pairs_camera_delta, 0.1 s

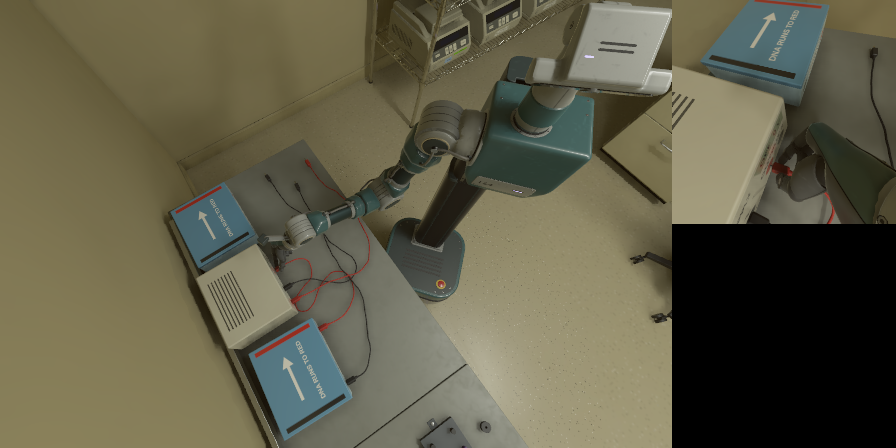R -192 139 1065, -14 87 47, -49 -47 73, 3, tips 9 34 124, 16 60 125, 7 45 63, -10 43 56, -22 42 51. Base. Camera 1077, -5 -38 -92

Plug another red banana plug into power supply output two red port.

position x=-1 y=+0 z=+0 rotation rx=+0.0 ry=-0.2 rz=+0.0 grip=+1 thumb thumb_x=+1 thumb_y=-1 thumb_z=+0 index index_x=+0 index_y=+2 index_z=+0 middle middle_x=+0 middle_y=+0 middle_z=+1 ring ring_x=+0 ring_y=+0 ring_z=+0 little little_x=+0 little_y=+0 little_z=+0 | base forward=+0 left=+0 turn_left=+0.0
